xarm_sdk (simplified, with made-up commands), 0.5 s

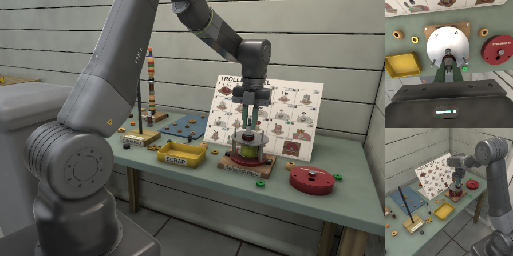R 599 -56 151, 0 0 -100, 28 -96 0, 17. Base. Camera -113 -454 417, 70 63 -33, 67 -74 2
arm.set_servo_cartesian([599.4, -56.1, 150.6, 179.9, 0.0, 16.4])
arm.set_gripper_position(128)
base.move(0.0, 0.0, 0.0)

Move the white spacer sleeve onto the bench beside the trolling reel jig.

arm.set_servo_cartesian([599.7, -56.3, 168.6, 179.9, 0.0, 16.4])
arm.set_gripper_position(3)
